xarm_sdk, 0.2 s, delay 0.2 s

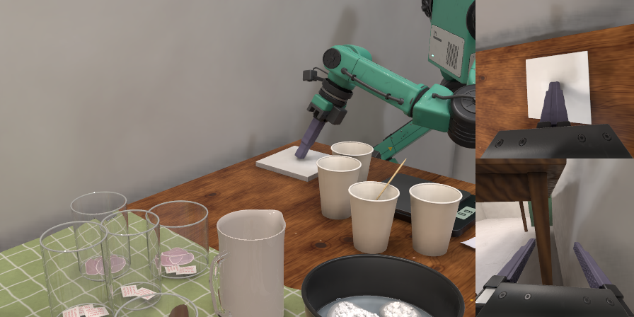R 331 -103 553, 76 65 -7, 64 -76 -11, 80. L 470 137 778, 44 -7 -90, -64 -73 -26, 0. Camera 623 1435 1244, -1 -94 -35, -100 1 -2
right.set_servo_cartesian([331.2, -103.4, 552.9, -121.4, -82.3, -18.0])
right.set_gripper_position(850)
left.set_servo_cartesian([469.6, 137.4, 777.7, -164.0, -21.3, -47.0])
left.set_gripper_position(0)

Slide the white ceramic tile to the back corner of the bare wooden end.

right.set_servo_cartesian([331.7, -103.6, 552.6, -121.4, -82.3, -18.1])
left.set_servo_cartesian([445.0, 111.2, 768.1, -165.5, -20.0, -48.0])
